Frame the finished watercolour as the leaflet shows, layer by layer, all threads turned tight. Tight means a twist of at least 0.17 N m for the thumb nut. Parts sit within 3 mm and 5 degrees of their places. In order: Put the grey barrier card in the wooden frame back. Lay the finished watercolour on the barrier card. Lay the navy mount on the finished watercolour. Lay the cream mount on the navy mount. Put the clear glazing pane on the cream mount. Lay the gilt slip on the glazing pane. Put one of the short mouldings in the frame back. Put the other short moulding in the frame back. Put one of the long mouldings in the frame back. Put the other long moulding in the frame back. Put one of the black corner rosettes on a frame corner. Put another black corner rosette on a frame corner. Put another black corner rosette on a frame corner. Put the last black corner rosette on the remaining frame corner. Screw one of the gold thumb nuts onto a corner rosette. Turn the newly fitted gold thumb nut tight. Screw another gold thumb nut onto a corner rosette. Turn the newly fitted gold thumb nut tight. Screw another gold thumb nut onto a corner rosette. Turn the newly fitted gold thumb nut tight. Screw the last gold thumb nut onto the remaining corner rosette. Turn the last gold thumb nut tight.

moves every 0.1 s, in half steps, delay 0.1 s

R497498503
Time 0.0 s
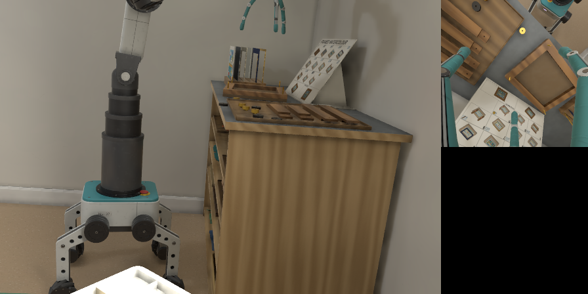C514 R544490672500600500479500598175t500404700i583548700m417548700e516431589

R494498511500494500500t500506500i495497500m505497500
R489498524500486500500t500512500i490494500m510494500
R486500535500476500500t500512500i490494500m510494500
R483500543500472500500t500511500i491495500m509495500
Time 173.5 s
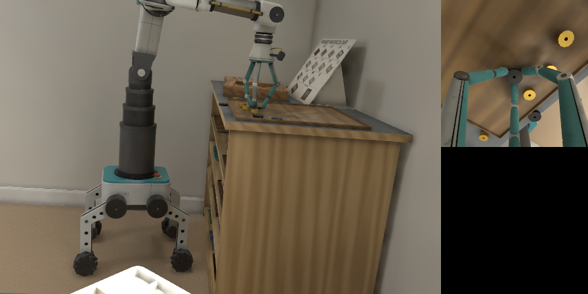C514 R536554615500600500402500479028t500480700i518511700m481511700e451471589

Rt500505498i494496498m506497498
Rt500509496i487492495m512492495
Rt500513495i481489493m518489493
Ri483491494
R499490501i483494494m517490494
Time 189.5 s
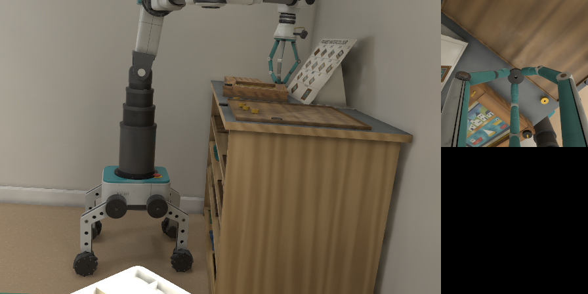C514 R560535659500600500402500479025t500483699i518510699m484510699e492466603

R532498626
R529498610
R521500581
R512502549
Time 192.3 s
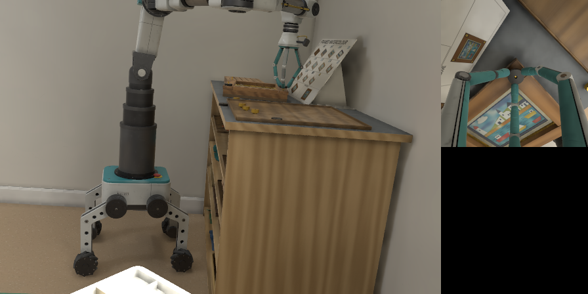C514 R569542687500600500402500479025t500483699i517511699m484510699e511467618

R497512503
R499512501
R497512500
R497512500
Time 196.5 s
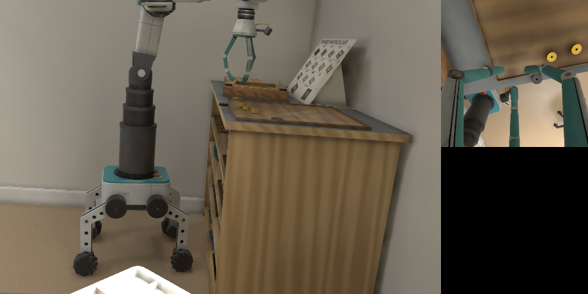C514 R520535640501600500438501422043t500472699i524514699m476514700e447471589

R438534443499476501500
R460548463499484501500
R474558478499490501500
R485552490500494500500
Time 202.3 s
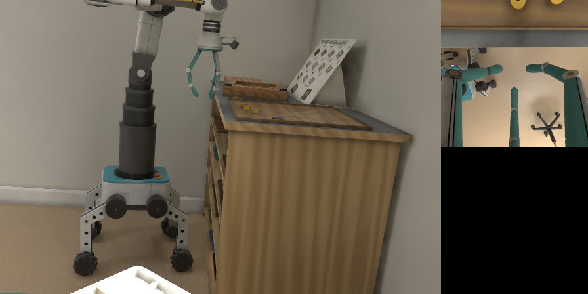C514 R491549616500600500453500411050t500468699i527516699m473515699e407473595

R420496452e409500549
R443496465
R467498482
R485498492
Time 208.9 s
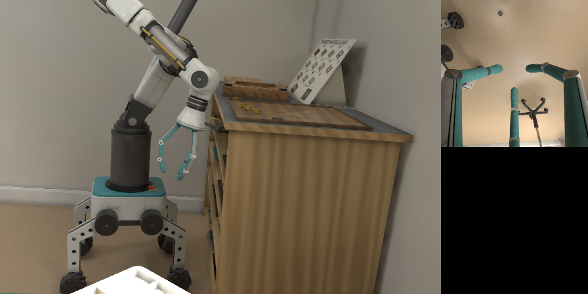C514 R474604564475597494455483412050t500468699i527515699m473515699e421478576

R494538500497500511500e548530513
R496530498497500508500e539526516
R496520501e529520511
R497510500500500503500e518514502
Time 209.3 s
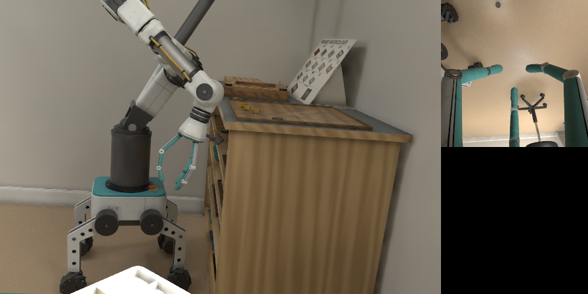C514 R474611564469595493457479412050t500468699i527515699m473515699e429482579

hold
hold
hold
hold
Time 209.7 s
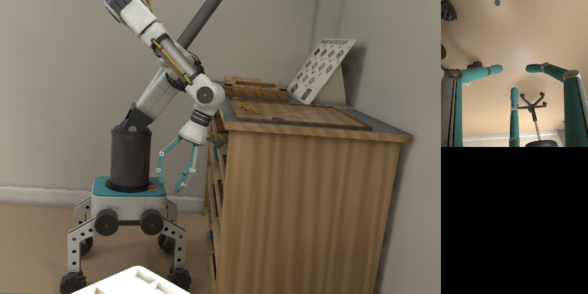C514 R473612564467594493457478412050t500468699i527515699m473515699e430483580

B497499500
B487499500
B472500500
B457500500
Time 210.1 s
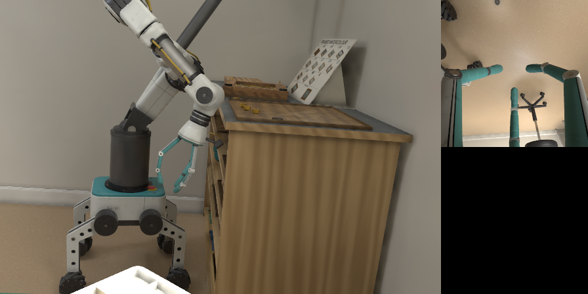C514 R472612564467594493457478412050t500468699i527515699m473515699e428483579

B446500500
B440500500
B439500500
B442500500
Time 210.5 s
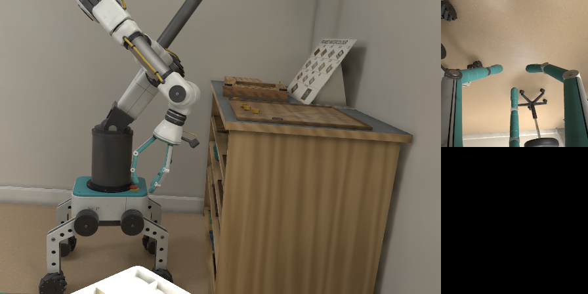C514 R452612559467594493457478412050t500468699i527515699m473515699e409483575

B450500500
B462500500
B478500500
hold
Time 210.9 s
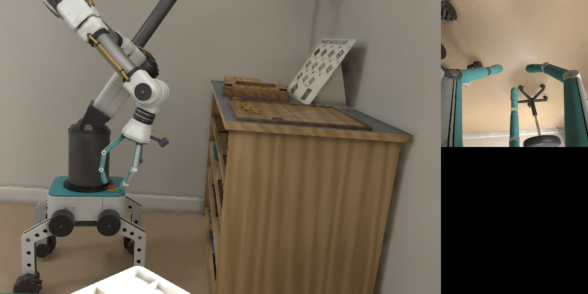C514 R430612555468594493457479412050t500468699i527515699m473515699e387483570

hold
hold
hold
hold
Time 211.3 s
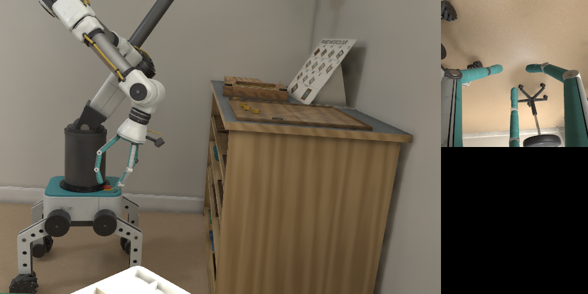C514 R430612554467594493457478412050t500468699i527515699m473515699e387483570

hold
hold
R501498499
R504498496497502500500
R510498490493504498500e526494490
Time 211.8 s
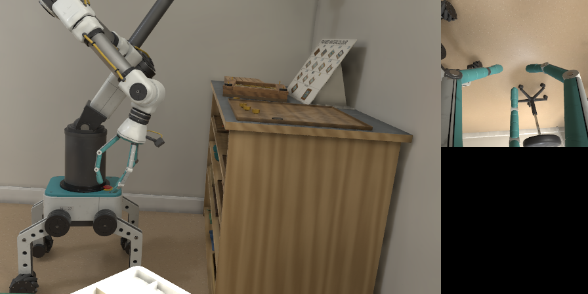C514 R430612554467594493457478412050t500468699i527515699m473515699e387483570

R516500485490508498500e539488489
R522500480489510497500e550482486
R528504477487512495500e559482484
R533506474486512494500e566482483
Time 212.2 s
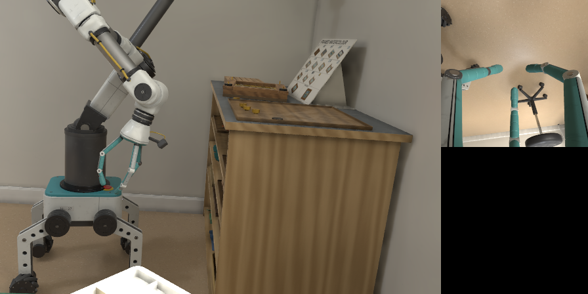C514 R433613551468594489453474416050t500468699i527515699m473515699e391481569

R538510470483514494500e577482483
R545514469483516494500e587484482
R549520471482518492500e597486481
R553526472482520489500e601490480
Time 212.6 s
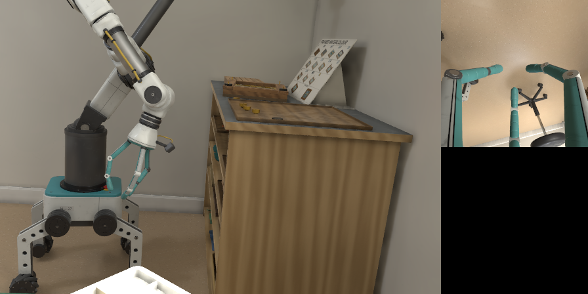C514 R440615546469594484445468423050t500468699i527515699m473515699e403477567

R556534475482522487500e607496480
R559542481484522485500e613504480
R557550485486524485500e615514480
R555560492488526484500e618522480
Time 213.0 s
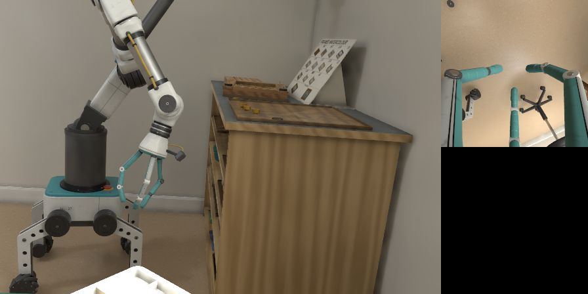C514 R450621541473594478433465434050t500468699i527515699m473515699e420476564

R551568496491530481500e615532480
R547576503494532481500e613542480
R539584507495532480500e607552480
R529590514496534481500e603562481
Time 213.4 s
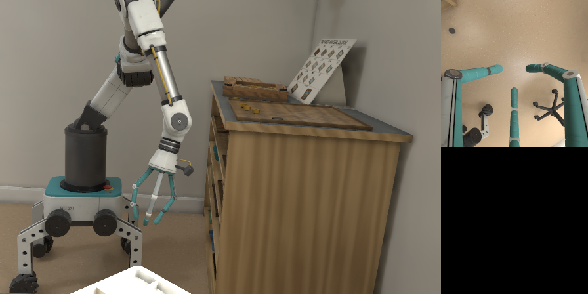C514 R459633540478595477420469448050t500468699i527515699m473515699e439479562

R521594519499538482500e594570481
R509596522502540482500e583576480
R501596524502542482500e571582480
R491596525503544483500e560586480
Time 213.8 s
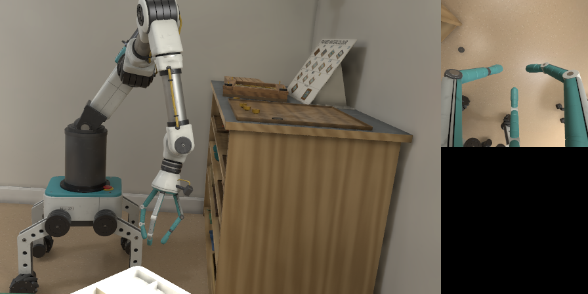C514 R463650543483597481408478467050t500468699i527515699m473515699e456489559

R482592528505544485500e550588481
R472588526506544486500e540586482
R467582526506544486500e525584480
R461576523505546487500
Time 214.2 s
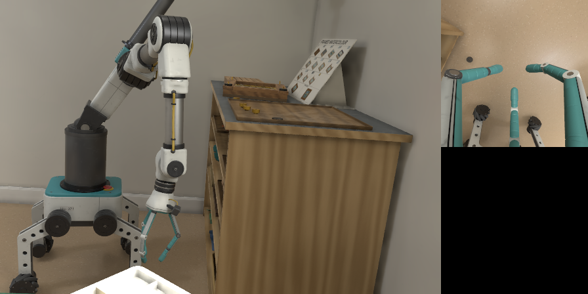C514 R461666548487598488401486492050t500468699i527515699m473515699e466502557

R460568521505544487500
R455560520505542490500
R456552517503538492500e494564481
R457544515503536492500e495558486
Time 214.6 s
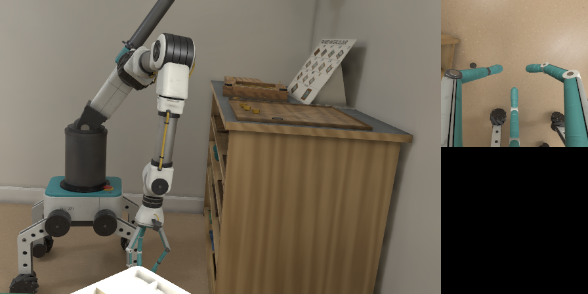C514 R455678551491599494402492517050t500468699i527515699m473515699e468514554

R459538511502532493500e493552487
R463530510503530494500e486544485
R467524506502524496500e485534487
R474518505502520496500e483528488
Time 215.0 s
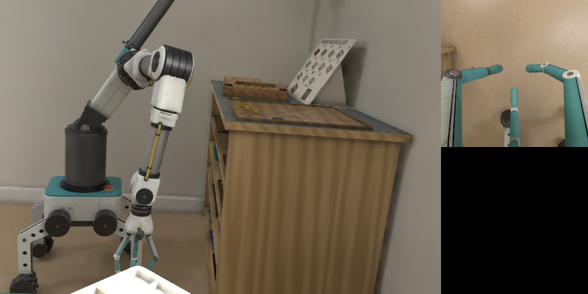C514 R448684553494600497406495535050t500468699i527515699m473515699e468522552

R477512508500514497500e485522490
R487506507500510497500e487516495
R491502505e492510497
R496500504
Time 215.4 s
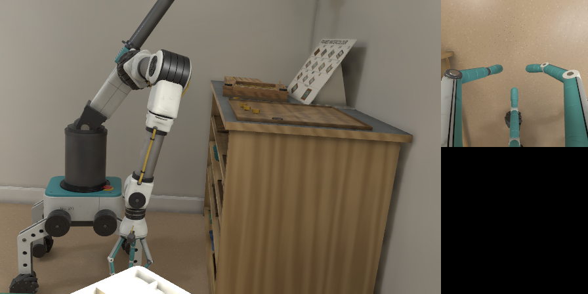C514 R445687553495600498410497543050t500468699i527515699m473515699e467526551

hold
hold
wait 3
R497498506
R496498507
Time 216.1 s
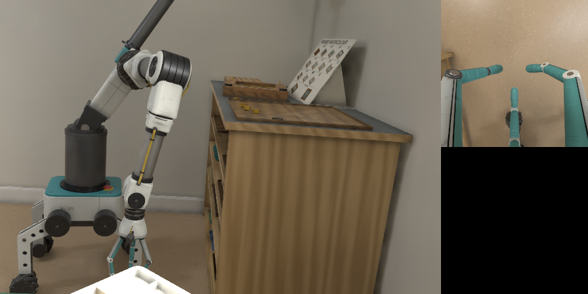C514 R445687553495600498410497543050t500468699i527515699m473515699e467526551

hold
hold
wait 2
R497498506
R498504513503500500500
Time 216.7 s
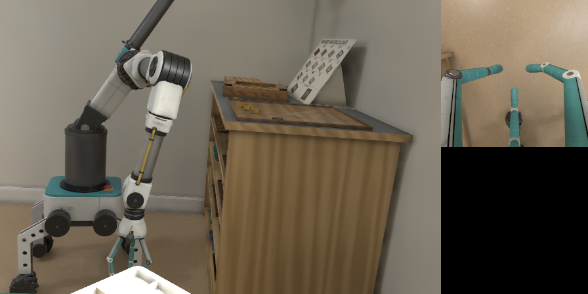C514 R445687553496600498410497543050t500468699i527515699m473515699e467526551

R503514524504500499500
R509526539507500499500
R514536553510500499500
R519544564513500496500
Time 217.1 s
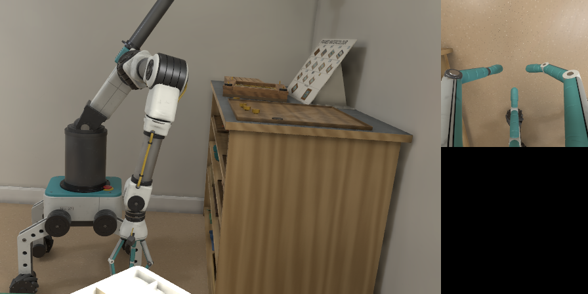C514 R446690557496600501410496543050t500468699i527515699m473515699e465528550

R526550575514498495500
R534556583516500493500
R545560587516500493500
R555560588513502493500
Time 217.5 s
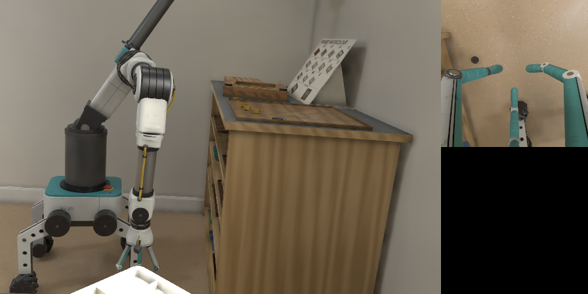C514 R451699569498600509410494542050t500468699i527515699m473515699e457536547

R565560584510502490500e417600493
R572558578506504489500e414608501
R576556564503508489500e405614509
R579552550500512489500e407612518
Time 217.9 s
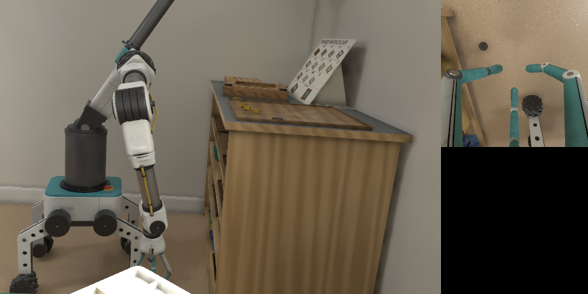C514 R462709583503599516410496543050t500468699i527515699m473515699e444551545

R581548537499516490500e410616529
R577546524495518491500e415614538
R570542511492522494500e419616548
R559540499490526498500e424614557
